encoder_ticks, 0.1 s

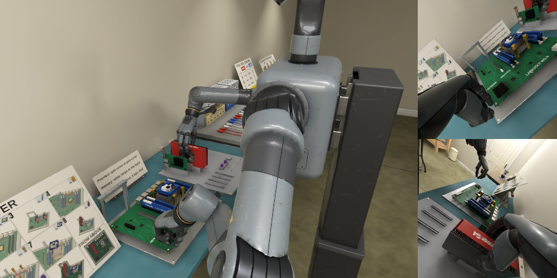R joints 20 55 -22 94 92 -77 -67, 521 -286 114, 0 0 -100, 9 100 0, 35, tips 16 20 123, 26 72 125, 6 73 124, -13 41 64. L joints -18 71 -50 138 -16 -52 75, 323 198 69, 0 0 -100, -99 14 0, 4, tips 16 -36 123, 24 -57 125, 6 -57 124, -13 -41 67. Torso joints 777. Base. Camera -32 741 702, 37 -83 -43, -91 -41 0
2273,2674,1802,3120,3094,1173,1291,35,16,20,123,26,72,125,6,73,124,-13,41,64,1843,2852,1483,3614,1870,1457,2900,4,16,-36,123,24,-57,125,6,-57,124,-13,-41,67,777,0,0,2048

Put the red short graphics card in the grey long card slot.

2273,2679,1806,3127,3097,1169,1297,20,21,57,110,24,52,119,6,55,118,-13,41,61,1842,2853,1484,3614,1869,1458,2901,4,16,-36,123,24,-57,125,6,-57,124,-13,-41,67,777,0,0,2048
